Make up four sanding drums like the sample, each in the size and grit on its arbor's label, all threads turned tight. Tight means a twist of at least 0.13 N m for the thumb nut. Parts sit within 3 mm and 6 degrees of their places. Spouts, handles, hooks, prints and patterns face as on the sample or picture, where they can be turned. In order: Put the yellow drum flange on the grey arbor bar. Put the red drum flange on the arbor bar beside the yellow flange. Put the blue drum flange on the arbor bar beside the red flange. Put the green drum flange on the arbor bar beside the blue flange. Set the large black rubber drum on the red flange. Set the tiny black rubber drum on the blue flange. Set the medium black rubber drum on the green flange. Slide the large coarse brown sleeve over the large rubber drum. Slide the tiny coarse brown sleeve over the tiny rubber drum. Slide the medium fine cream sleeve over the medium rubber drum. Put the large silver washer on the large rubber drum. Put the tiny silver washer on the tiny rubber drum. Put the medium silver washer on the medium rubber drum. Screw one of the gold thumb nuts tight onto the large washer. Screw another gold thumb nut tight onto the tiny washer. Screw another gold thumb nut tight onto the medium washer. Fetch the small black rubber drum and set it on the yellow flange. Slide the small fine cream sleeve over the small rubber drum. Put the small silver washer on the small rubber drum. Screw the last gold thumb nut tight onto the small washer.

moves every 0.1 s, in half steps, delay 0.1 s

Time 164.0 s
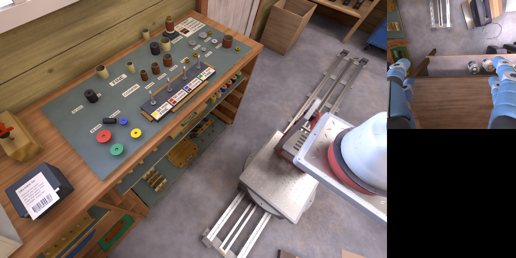C560 R564568184500600501575500434126t518426647i518574647m482574647r482426647e596459260

hold
B500500498
B501500493
B502500486
B503500479
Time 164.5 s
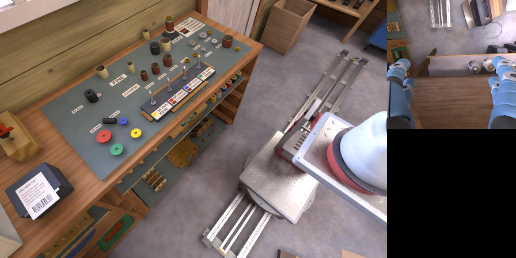C560 R562568185500600501574500433126t518426647i518574647m482574647r482426647e596459260

B504500472
B505500465
B506501459
B507501453
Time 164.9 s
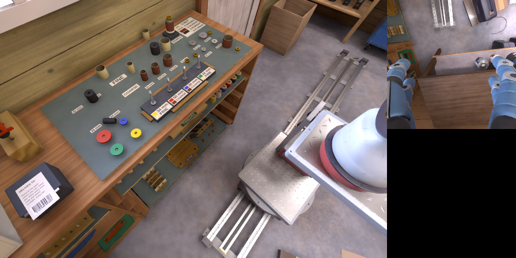C560 R548568191500600501568500426126t518426647i518574647m482574647r482426647e589459263

B508501447
B509501441
B511502436
B512503431
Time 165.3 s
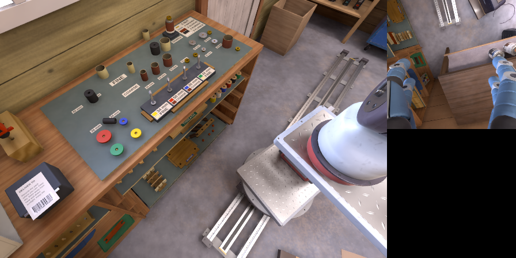C560 R525568206501600500555500417126t518426647i518574647m482574647r482426647e577459270

B512504428
B512504424
B513505421
B514507418
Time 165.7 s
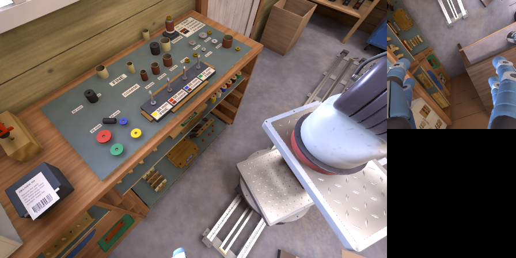C560 R497568230501600500536500407126t518426647i518574647m482574647r482426647e563459281

B514508416
B513509414
B513510413
B513510413
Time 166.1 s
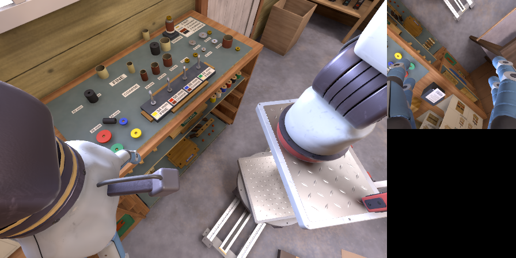C560 R474568263501600500511500401126t518426647i518574647m482574647r482426647e550460295

B512511414
B510512415
B510512416
B509512418
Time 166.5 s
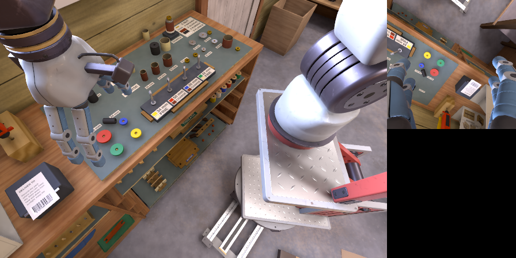C560 R461568300501600500486500401126t518426647i518574647m482574647r482426647e542459312

B507513421
B506512424
B506511427
B504511432
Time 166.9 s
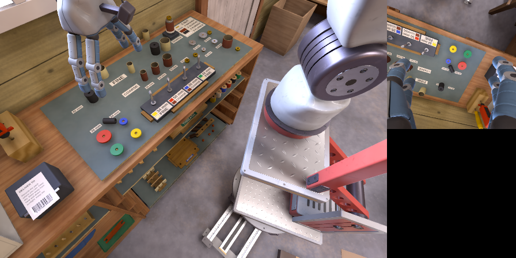C560 R459568338501600500461500408126t518426647i518574647m482574647r482426647e540460332

B503510437
B503509442
B502508447
B501507453
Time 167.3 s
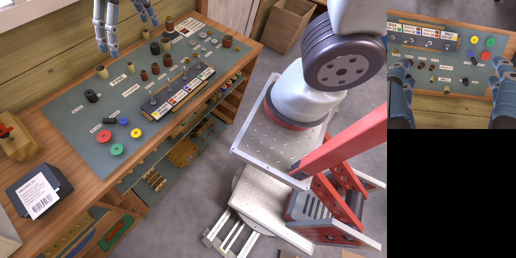C560 R463568361501600500447500415126t518426647i518574647m482574647r482426647e542460341

B501506459
B501505465
B500504472
B500503479
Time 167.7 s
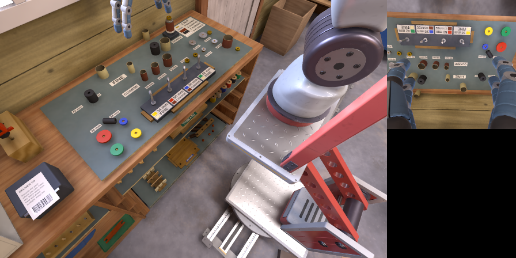C560 R469568378501600500437500422126t518426647i518574647m482574647r482426647e546459349

B500502486
hold
hold
hold
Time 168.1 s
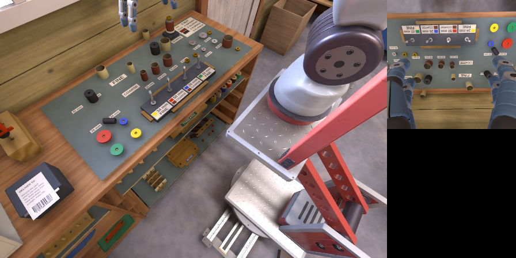C560 R471568382501600500435500424126t518426647i518574647m482574647r482426647e547459351

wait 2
E503501
E518503
E545507
E577512
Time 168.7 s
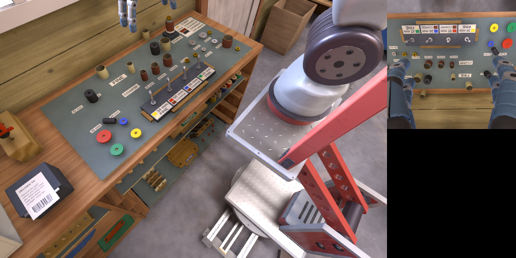C560 R471568382501600500435500424126t518426647i518574647m482574647r482426647e547459351

E608518
E634522
E652525
E660526
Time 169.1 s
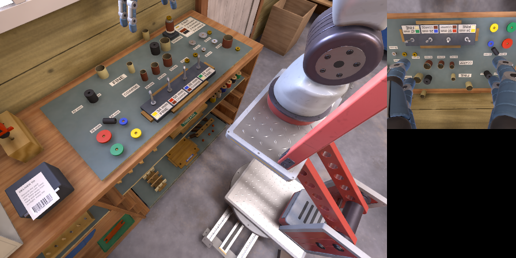C560 R471568382501600500435500424126t518426647i518574647m482574647r482426647e547459351

E659526
E647524
E627521
E599516
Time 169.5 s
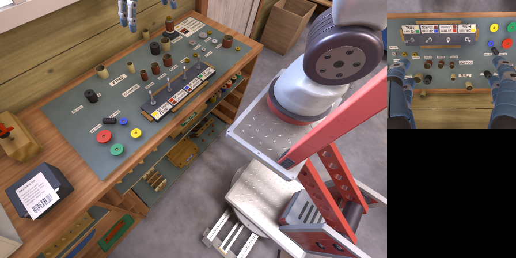C560 R471568382501600500435500424126t518426647i518574647m482574647r482426647e547459351

E565511
hold
hold
hold
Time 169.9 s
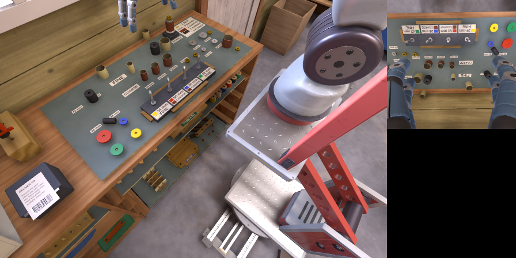C560 R471568382501600500435500424126t518426647i518574647m482574647r482426647e547459351

hold
hold
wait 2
R498504501
R497516503e497514505
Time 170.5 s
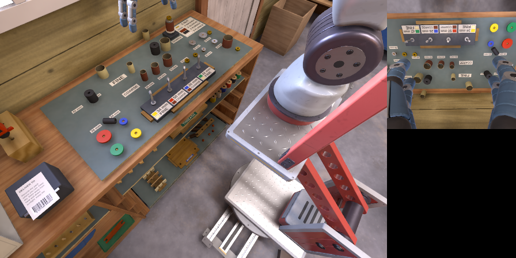C560 R471568382501600500435500424126t518426647i518574647m482574647r482426647e547459351

R495532504e497528508
R495546504e495538510
R498550501e495538510
R500552500e495538510
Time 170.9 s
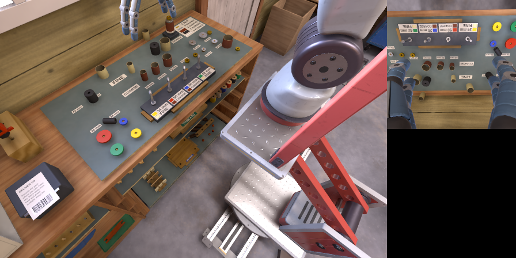C560 R470575383500600500435500424126t518426647i518574647m482574647r482426647e546464353

R502546499e498538507
R502540499e501536507
R500538500e502536506
R502542499e500538506
